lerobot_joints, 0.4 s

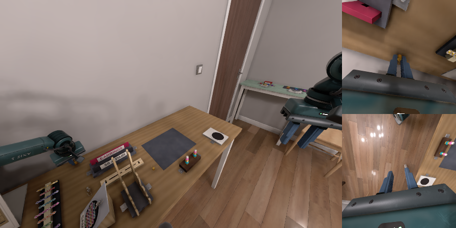R joints 90 79 -62 115 -77 115 -116, 350 -373 300, 1 0 -100, 42 91 1, 31. L joints 82 63 -106 81 -112 60 -102, 520 481 23, 23 26 -94, -76 65 -1, 11. Torso joints 440. Base. Camera 119 -4 541, 86 -3 -52, -4 -100 0
{"right_j1.pos": 90.3, "right_j2.pos": 78.5, "right_j3.pos": -61.9, "right_j4.pos": 115.0, "right_j5.pos": -77.1, "right_j6.pos": 115.1, "right_j7.pos": -115.7, "right_grip.pos": 28, "left_j1.pos": 81.9, "left_j2.pos": 63.0, "left_j3.pos": -106.0, "left_j4.pos": 81.1, "left_j5.pos": -111.6, "left_j6.pos": 60.2, "left_j7.pos": -102.0, "left_grip.pos": 10, "t1.pos": 440.2, "forward.pos": 0.0, "left.pos": 0.0, "turn_left.pos": 0.0}

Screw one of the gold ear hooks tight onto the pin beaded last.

{"right_j1.pos": 89.9, "right_j2.pos": 78.8, "right_j3.pos": -62.1, "right_j4.pos": 115.3, "right_j5.pos": -77.4, "right_j6.pos": 114.6, "right_j7.pos": -115.8, "right_grip.pos": 29, "left_j1.pos": 89.4, "left_j2.pos": 66.0, "left_j3.pos": -103.8, "left_j4.pos": 88.6, "left_j5.pos": -110.1, "left_j6.pos": 69.5, "left_j7.pos": -103.1, "left_grip.pos": 7, "t1.pos": 443.3, "forward.pos": 0.0, "left.pos": 0.0, "turn_left.pos": 0.0}
